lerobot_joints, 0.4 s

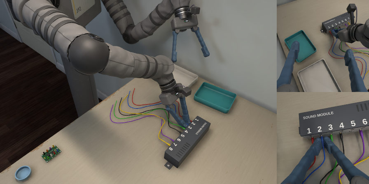R joints 89 33 -123 98 -157 74 90, 625 -230 20, 52 -22 -83, -39 -92 0, 4. L joints 33 -13 -12 106 154 132 -80, 585 -39 210, 38 -56 -73, -86 -52 -5, 124. Camera 625 -815 718, -23 69 -69, 95 32 0
{"right_j1.pos": 88.9, "right_j2.pos": 33.0, "right_j3.pos": -123.4, "right_j4.pos": 98.4, "right_j5.pos": -156.8, "right_j6.pos": 74.3, "right_j7.pos": 90.4, "right_grip.pos": 3, "left_j1.pos": 33.1, "left_j2.pos": -13.1, "left_j3.pos": -11.7, "left_j4.pos": 105.8, "left_j5.pos": 153.9, "left_j6.pos": 132.4, "left_j7.pos": -80.1, "left_grip.pos": 100}

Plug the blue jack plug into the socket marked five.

{"right_j1.pos": 89.0, "right_j2.pos": 33.1, "right_j3.pos": -123.8, "right_j4.pos": 100.9, "right_j5.pos": -158.2, "right_j6.pos": 76.1, "right_j7.pos": 91.6, "right_grip.pos": 0, "left_j1.pos": 33.1, "left_j2.pos": -13.1, "left_j3.pos": -11.7, "left_j4.pos": 105.8, "left_j5.pos": 153.9, "left_j6.pos": 132.4, "left_j7.pos": -80.1, "left_grip.pos": 100}
